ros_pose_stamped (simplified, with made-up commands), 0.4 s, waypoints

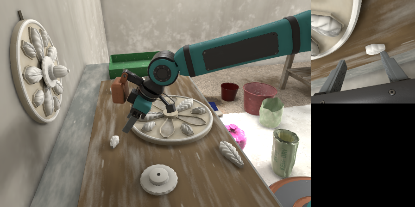R 813 -87 80, 53 -4 -84, 7 100 0, 66. Camera 700 495 488, 3 -86 -50, -100 -2 -4
pose: {position: {x: 0.8131, y: -0.0869, z: 0.0803}, orientation: {x: 0.035, y: 0.960, z: -0.010, w: 0.279}}
gripper: {position: 0.0655}

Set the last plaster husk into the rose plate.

pose: {position: {x: 0.8651, y: -0.0583, z: 0.0648}, orientation: {x: 0.056, y: 0.957, z: -0.017, w: 0.283}}
